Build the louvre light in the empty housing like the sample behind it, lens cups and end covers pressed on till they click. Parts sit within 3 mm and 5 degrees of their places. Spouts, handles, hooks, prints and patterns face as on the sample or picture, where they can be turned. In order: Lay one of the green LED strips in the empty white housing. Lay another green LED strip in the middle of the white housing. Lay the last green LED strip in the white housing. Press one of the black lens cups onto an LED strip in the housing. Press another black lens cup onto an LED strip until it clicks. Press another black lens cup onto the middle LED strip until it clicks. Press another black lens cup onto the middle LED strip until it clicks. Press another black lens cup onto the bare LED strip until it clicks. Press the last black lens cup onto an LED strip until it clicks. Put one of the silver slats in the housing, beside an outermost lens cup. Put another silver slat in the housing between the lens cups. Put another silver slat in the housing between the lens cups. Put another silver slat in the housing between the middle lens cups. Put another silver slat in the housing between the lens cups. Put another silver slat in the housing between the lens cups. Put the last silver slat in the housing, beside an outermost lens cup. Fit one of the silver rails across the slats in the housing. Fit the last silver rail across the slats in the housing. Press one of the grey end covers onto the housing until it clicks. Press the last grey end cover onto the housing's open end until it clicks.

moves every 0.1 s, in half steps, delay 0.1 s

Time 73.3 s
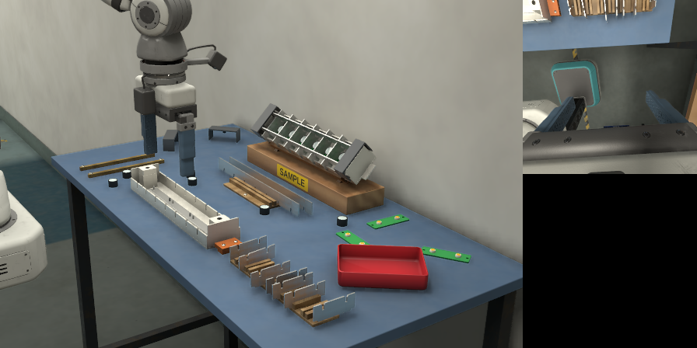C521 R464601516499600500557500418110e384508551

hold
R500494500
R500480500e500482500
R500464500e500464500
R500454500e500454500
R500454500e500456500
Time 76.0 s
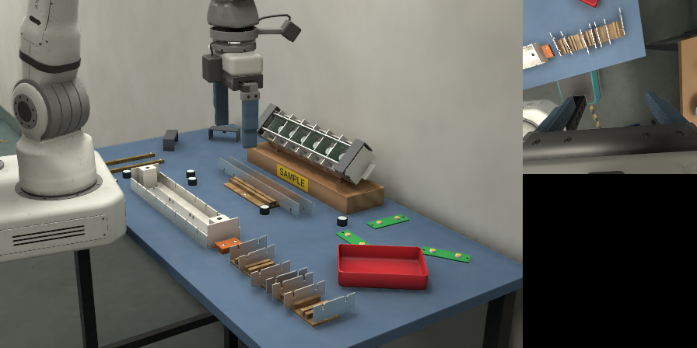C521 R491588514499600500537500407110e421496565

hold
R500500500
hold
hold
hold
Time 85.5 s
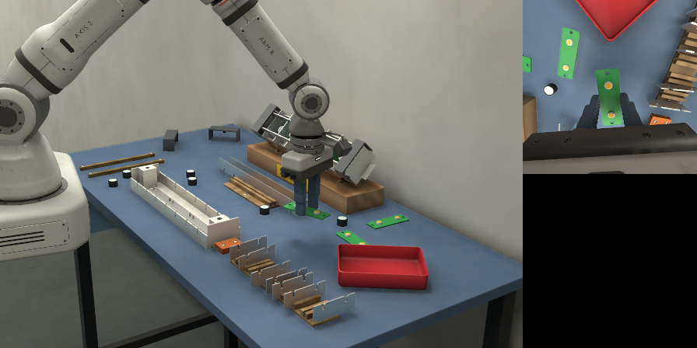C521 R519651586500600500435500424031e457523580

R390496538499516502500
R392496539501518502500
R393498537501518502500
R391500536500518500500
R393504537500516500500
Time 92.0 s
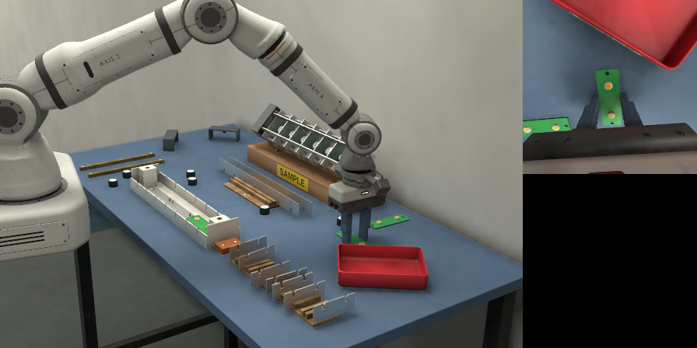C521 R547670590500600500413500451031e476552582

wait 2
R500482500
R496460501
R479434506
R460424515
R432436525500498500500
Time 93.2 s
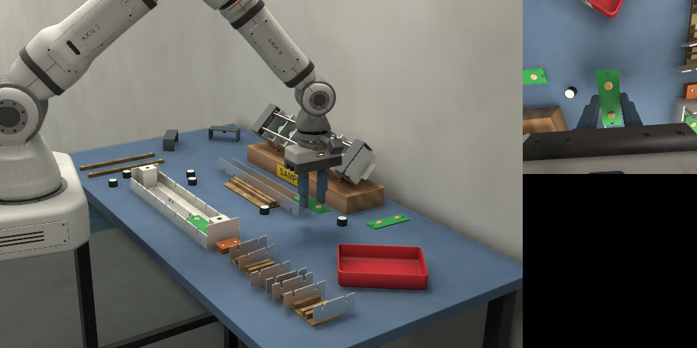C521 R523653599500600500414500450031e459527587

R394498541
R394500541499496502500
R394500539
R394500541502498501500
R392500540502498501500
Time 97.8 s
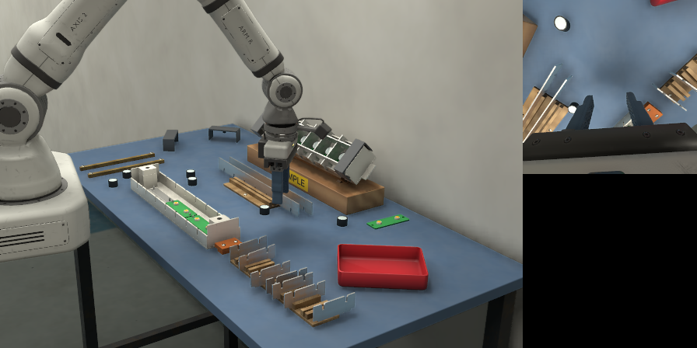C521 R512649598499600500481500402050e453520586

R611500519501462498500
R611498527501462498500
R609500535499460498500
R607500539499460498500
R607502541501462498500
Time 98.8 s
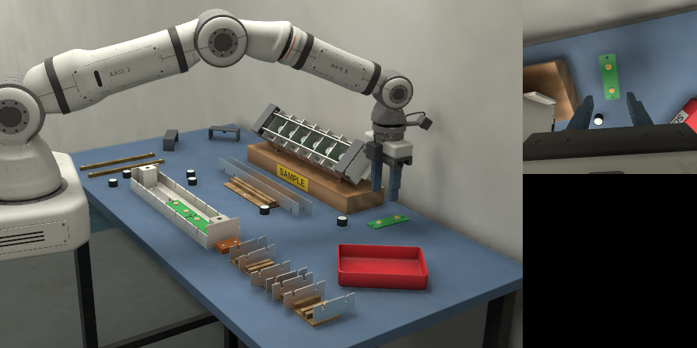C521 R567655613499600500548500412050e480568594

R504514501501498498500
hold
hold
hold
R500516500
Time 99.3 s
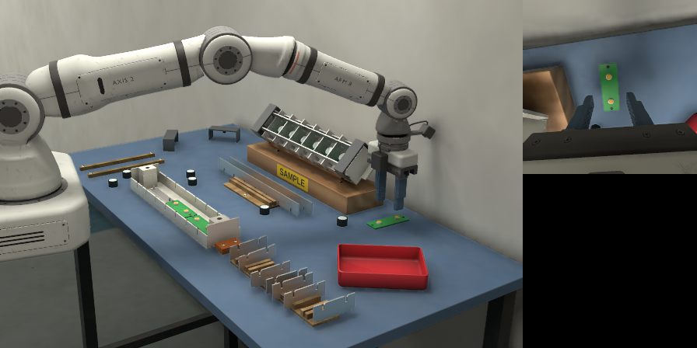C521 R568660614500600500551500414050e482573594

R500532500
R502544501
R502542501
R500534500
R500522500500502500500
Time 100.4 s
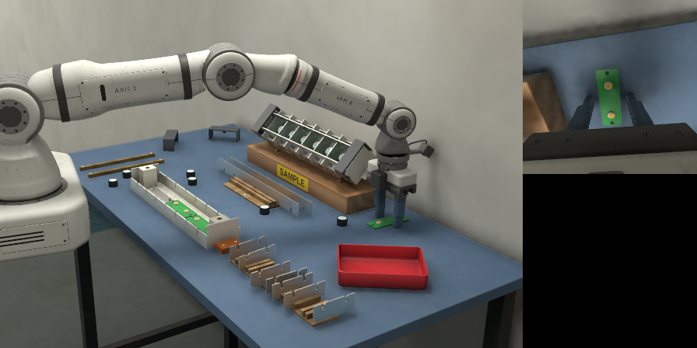C521 R569670614500600500550500413048e483581594

R500502500500500500461
hold
hold
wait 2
R498486499
R496464499500496500500
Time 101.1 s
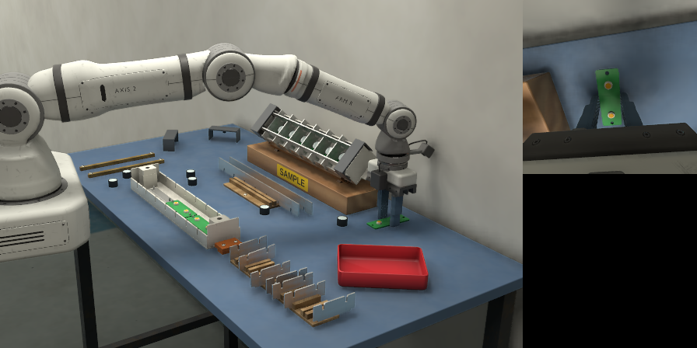C521 R569670614500600499550500413031e483581594

R484436497500488500500
R464424495500478500500
R436430491500470500500
R412452486500466500500
R398474484500466500500
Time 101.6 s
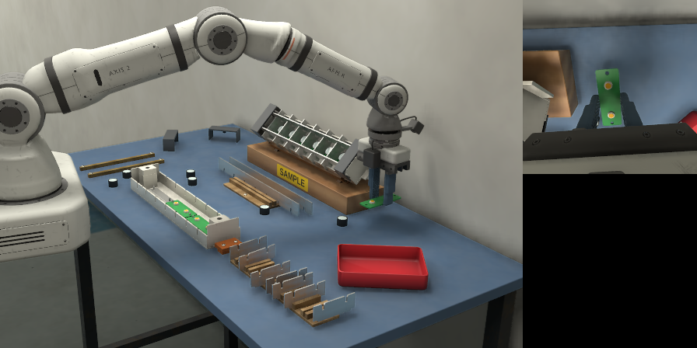C521 R561656613500600500562500421031e478560593

R392490484499466502500
R390500484499466502500
R390502484499464502500
R391500488499464502500
R390500492499466502500
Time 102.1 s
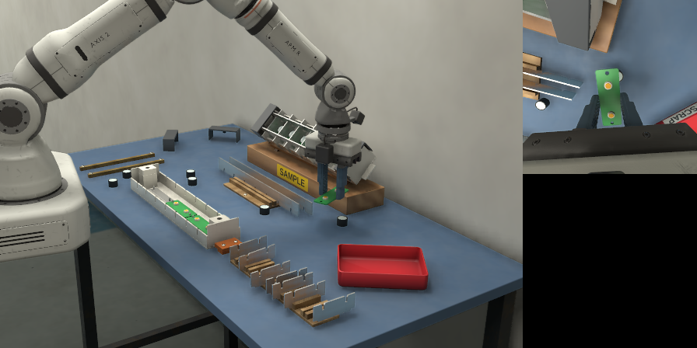C521 R534653608501600500584499445031e464534591

R390500498499466502500
R392500505499466502500
R393500514500466500500
R393500522500464500500
R393500528499464502500
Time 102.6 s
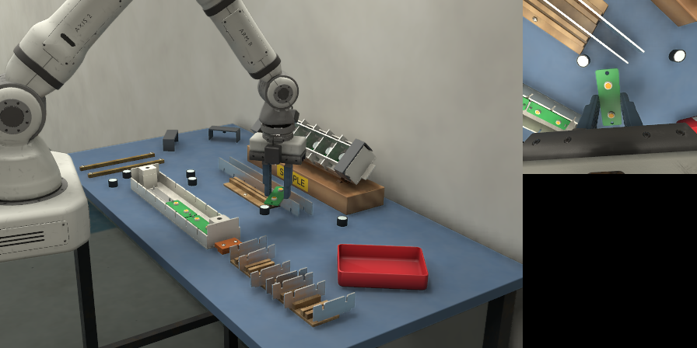C521 R505653609500600500597500474031e451520592

R397500536499466502500
R401500543500466500500
R404500548500466500500
R406500555499466502500
R409500560499466502500
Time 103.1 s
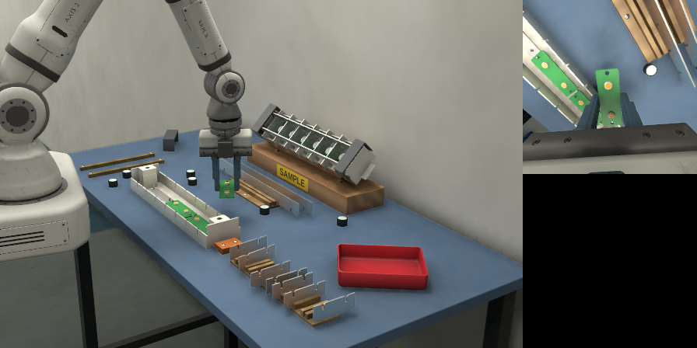C521 R477653619501600500600499507031e438512599

R410500563500464500500
R411500565502464501500
R411502565501466502500
R415508566499466502500
R421522560500468500500
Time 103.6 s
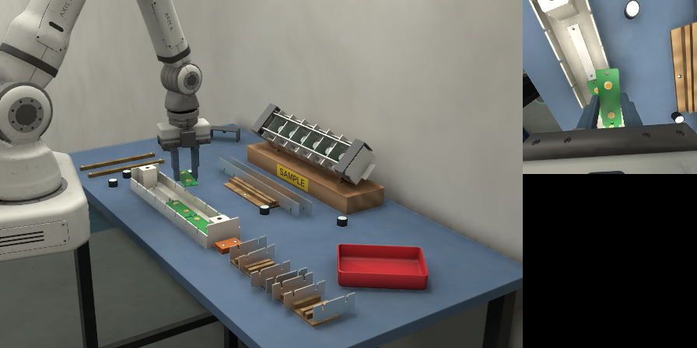C521 R454653635500600499592500538031e426509609

R432536551502474501500
R459542532501486502500
R486540512
R499524502
R500508500
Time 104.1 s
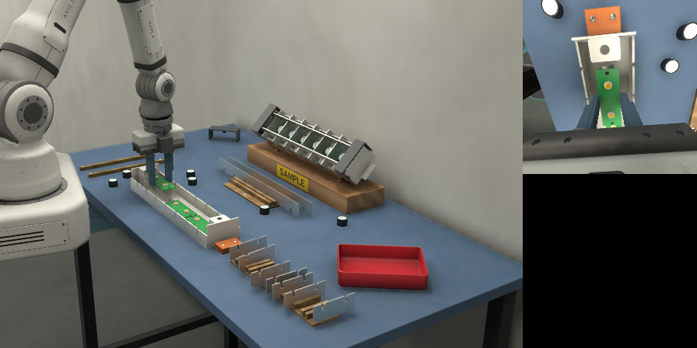C521 R440661645500600499584501555031e422514622

R500500500
R500500500
R502502501
R500508500
R501516498
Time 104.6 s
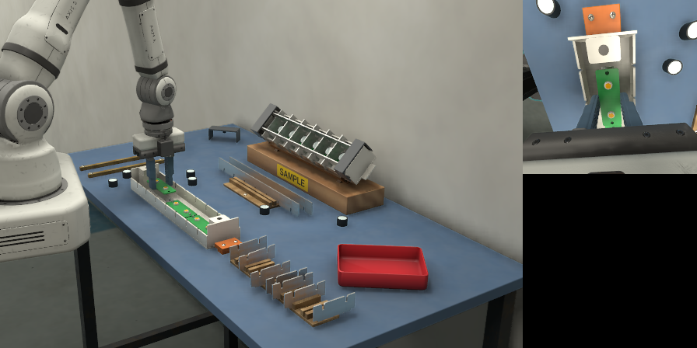C521 R440663645500600500584501554031e423515623

R501520498502500499500
R500516500
R500514500
R500512500
R500508500
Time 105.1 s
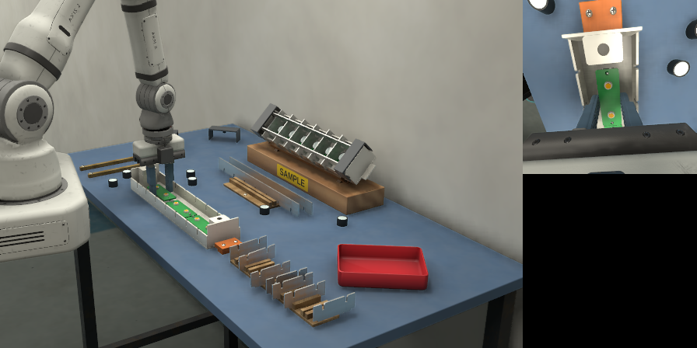C521 R440667645500600501584499554031e425518625

hold
hold
R500502500499500502510
hold
R500500500500500500500
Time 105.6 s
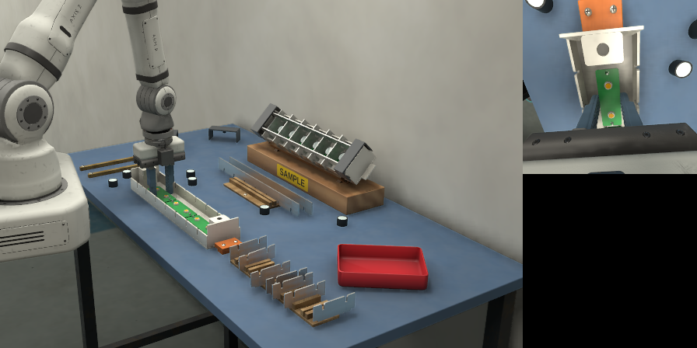C521 R440668645500600500584500555034e426519626

hold
R500488500
R500472500
R491450508
R478434525
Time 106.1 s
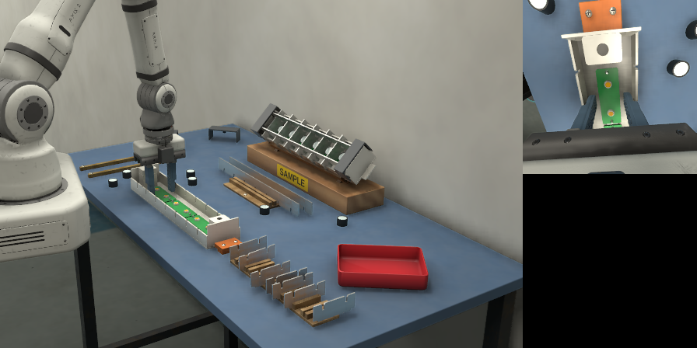C521 R440665645500600500584500555041e425517624

R460440551
R443462573
R432484586
R429496591
R429504589
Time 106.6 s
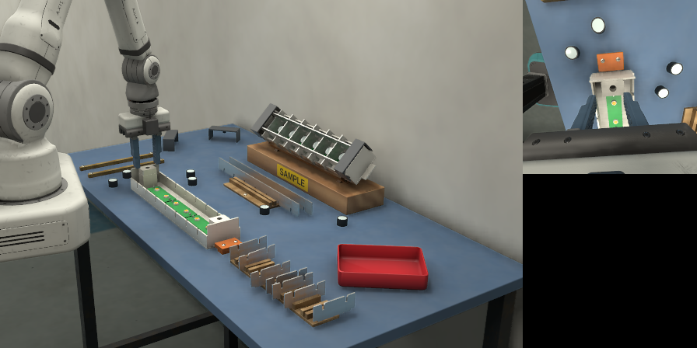C521 R428653660500600500584500555041e411511623

R433512584
R446522569
R466530544
R485526523
hold
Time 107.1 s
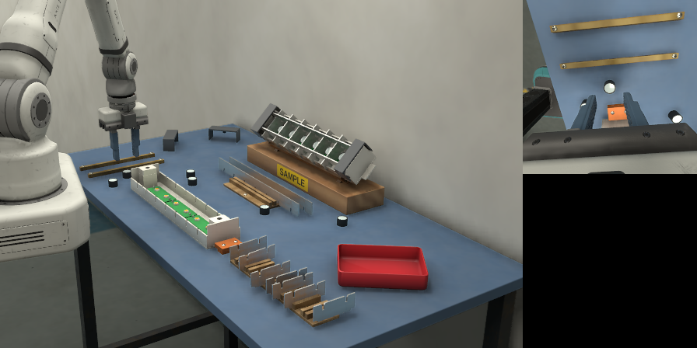C521 R413657679500600500584500555041e402517635

R499502502500500500500
hold
hold
R503514497
R504528493
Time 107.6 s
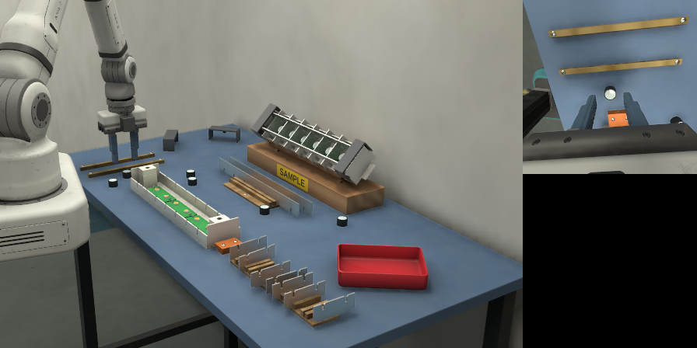C521 R413659680500600500584500555041e402518637

R504538495
R503538497
R502530501
R500520500
R498510499
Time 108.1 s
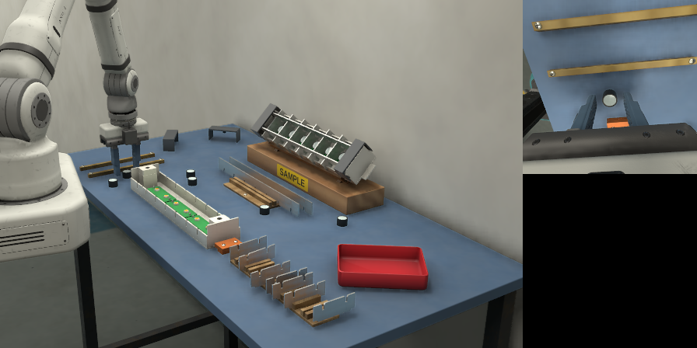C521 R414668679500600500584500555041e404524642

hold
hold
R500500500500500500460
hold
hold
hold
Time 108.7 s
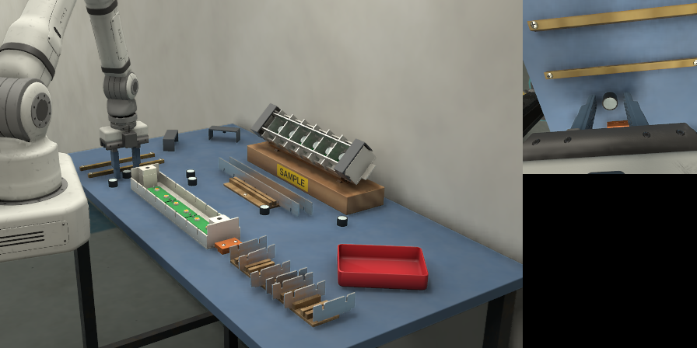C521 R413669679500600500584500555038e404525643

hold
hold
hold
hold
R500484500
R501464498
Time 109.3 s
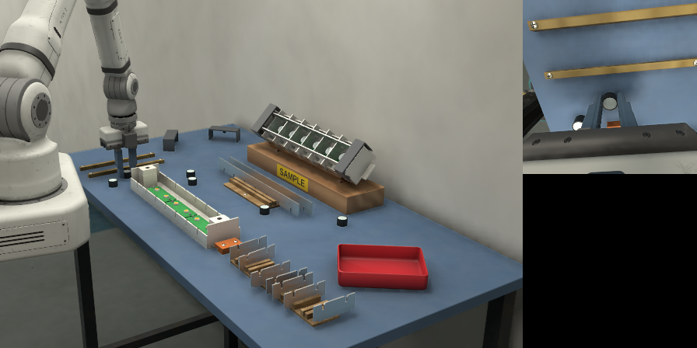C521 R413669679500600500584500555022e404525643

R505442491
R513426485
R529426467
R543438448
R554460433
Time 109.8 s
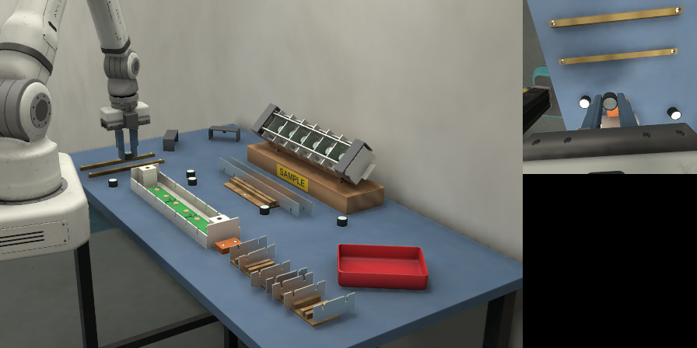C521 R416654675500600500584500555022e403514631

R560482424
R563502423
R560520426
R548542439
R534558458
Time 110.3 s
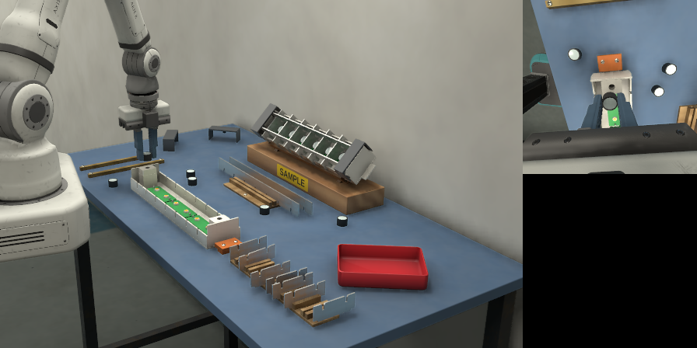C521 R432650656500600500584500555022e412509619

R518556480
R506542493
R501522498
hold
hold
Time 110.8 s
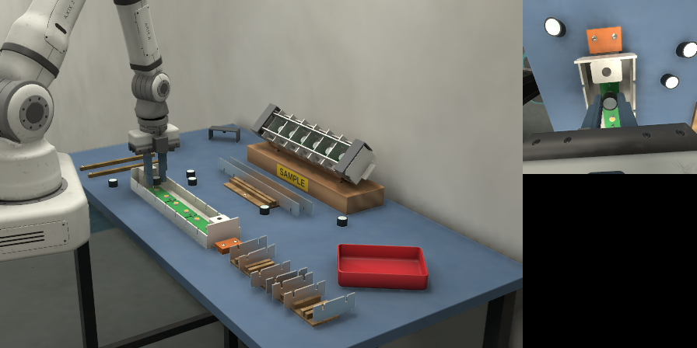C521 R436662651500600500584500555022e420515625

hold
R500508500
R500516500
R500518500
R500516500
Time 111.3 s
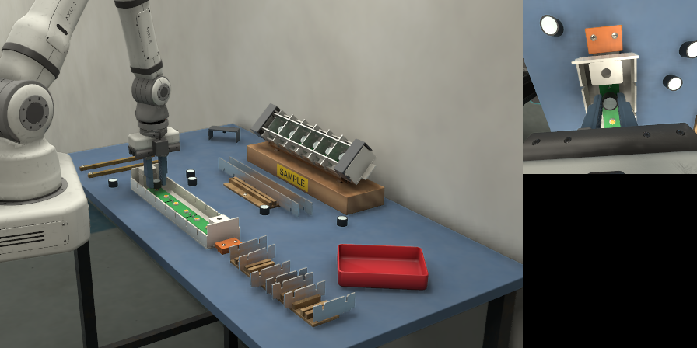C521 R436664650500600500584500555022e421517626

R500514500
R500512500
R500514500
R500518500
R500520500
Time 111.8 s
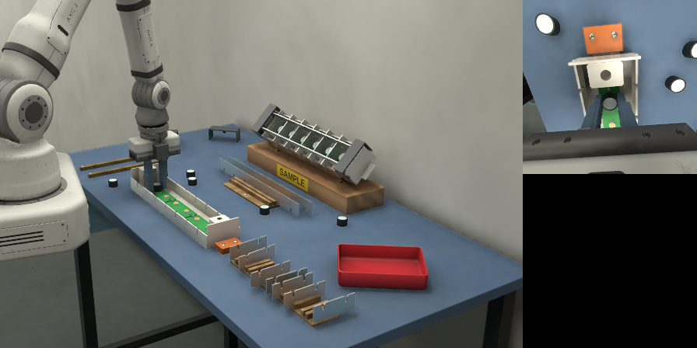C521 R436666650500600500584500555022e422518628

hold
hold
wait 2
R500506500
R500500500
R500498500
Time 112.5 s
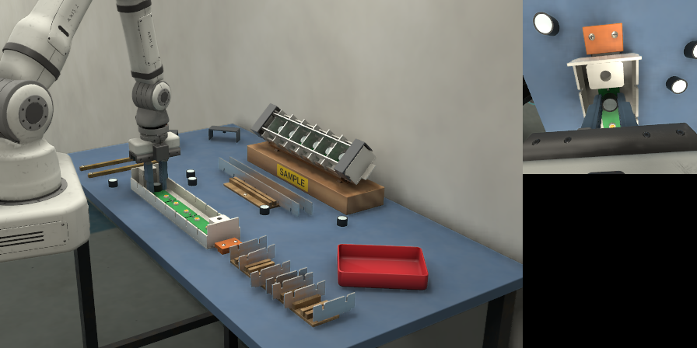C521 R436667650500600500584500555022e422519629

hold
hold
R500500500
R500500500500500500510
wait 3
R500498500
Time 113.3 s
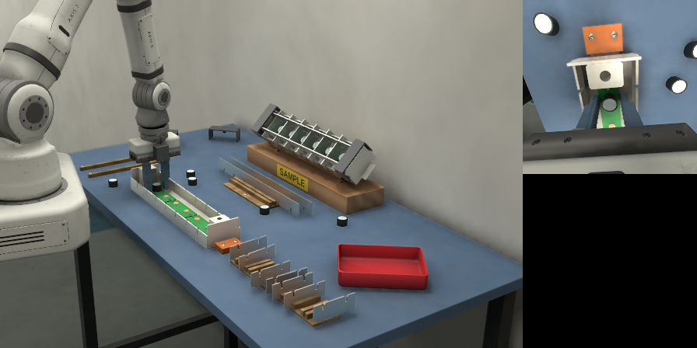C521 R436667650500600500584500555032e422519628

R500482500
R496462501
R476442510
R452436521
R424454536
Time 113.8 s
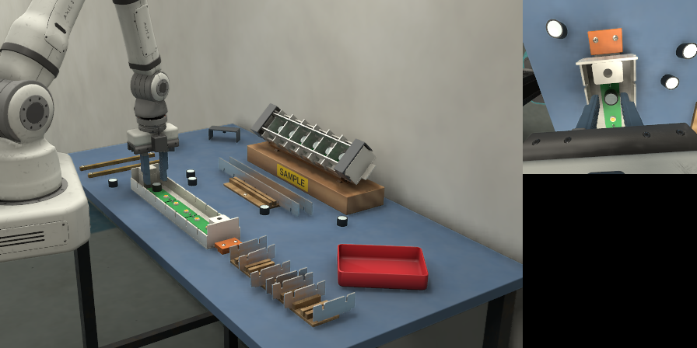C521 R435660651500600500584500555032e418513624

R405478545500500500509
R402500548
R410514544
R434526530
R461532518
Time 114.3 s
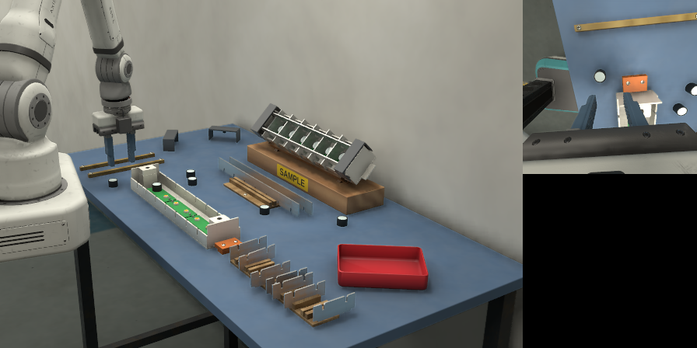C521 R412655662501600500584499555041e402510626

R485522508
hold
hold
hold
R501516498
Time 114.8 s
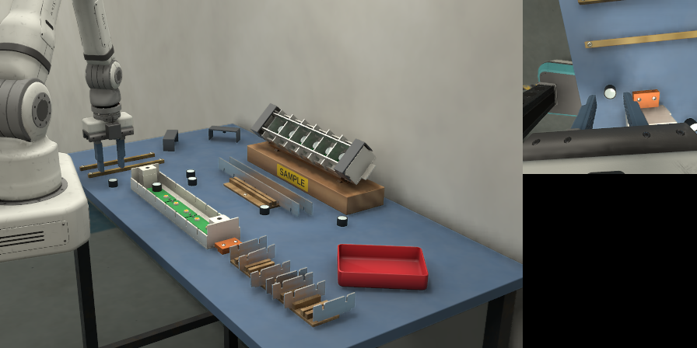C521 R407659664500600500584500555041e400513631

R503530497
R502538499
R502538499
R501532498
R500522500
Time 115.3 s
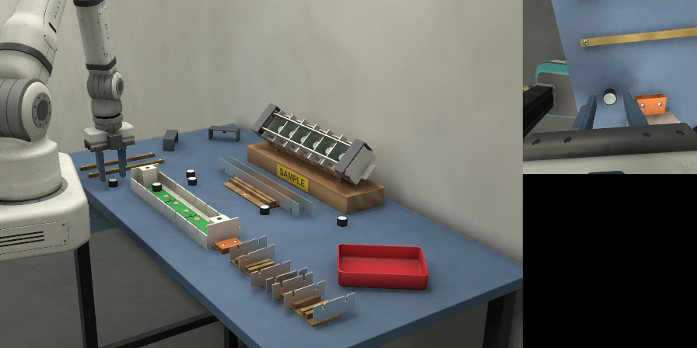C521 R408666664500600500584500555041e401518637

hold
hold
hold
R500500500500500500460
hold
